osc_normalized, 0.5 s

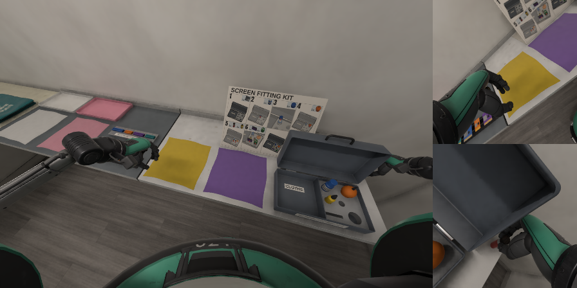R 366 -654 62, 0 0 -100, 100 -5 0, 10, tips 16 33 124, 24 57 125, 6 59 125, -10 40 60, -21 40 55. L 396 225 152, -1 -1 -100, -90 43 0, 27, tips 16 -26 125, 24 -67 125, 7 -68 126, -10 -41 66, -21 -40 59. Base. Camera 93 -4 604, 64 -3 -77, -5 -100 0

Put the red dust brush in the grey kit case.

[-0.144, 0.046, 0.262, 0.000, 0.000, 0.000, 1.00, 0.000, 0.000, 0.000, 0.000, 0.000, 0.000, 0.000, 0.000, 0.000, 0.001, 0.008, -0.015, -0.001, 0.008, -0.016, 0.000, 0.000, 0.000, 0.000, 0.000, 0.000, 0.44, 0.000, 0.000, 0.000, 0.000, 0.000, 0.000, 0.000, 0.000, 0.000, 0.000, 0.000, 0.000, 0.000, 0.000, 0.000, 0.000, 0.000, 0.000]
